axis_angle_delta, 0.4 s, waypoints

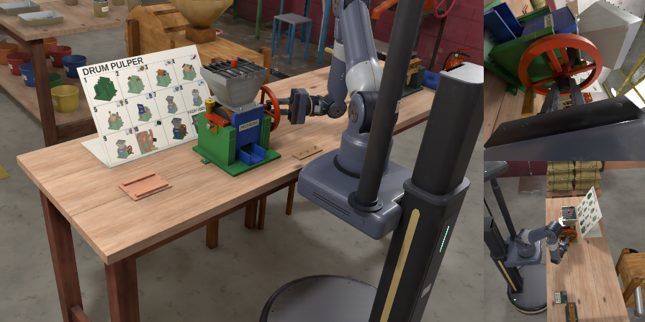R 409 39 121, 51 86 1, 0 -1 100, 23. Base. Camera -574 1117 775, 61 -60 -51, -67 -74 6

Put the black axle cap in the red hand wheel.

position: -0.1 0.0 0.0; rotation: -0.23 -0.57 0.79 1.1; gripper: 4.0
base: 0.0 0.0 0.0
